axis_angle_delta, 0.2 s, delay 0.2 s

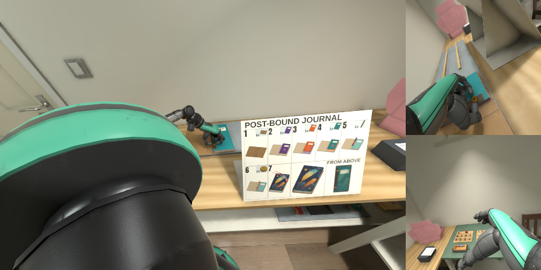R 380 -427 568, 67 43 -60, 67 -70 24, 96, tips 15 -12 123, 21 106 124, 4 106 125, -13 107 122, -28 104 102. L 368 481 31, -1 -16 -99, -88 48 -7, 11, tips 18 -29 106, 18 -65 108, 6 -43 68, -10 -41 60, -21 -41 54. Base. Head 58 38. Camera 88 73 532, 36 67 -65, 84 -53 -8

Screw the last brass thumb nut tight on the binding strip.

right position: 0.0 0.0 0.0
left position: -0.1 0.1 0.0; rotation: 0.00 0.01 1.00 43.7; gripper: 1.0; thumb: 0.0 0.0 0.0; index: 0.0 0.0 0.0; middle: 0.0 -0.1 0.5; ring: 0.0 0.1 0.5; little: 0.0 0.1 0.4
base: 0.0 0.0 0.0
head: -0.1 -0.1
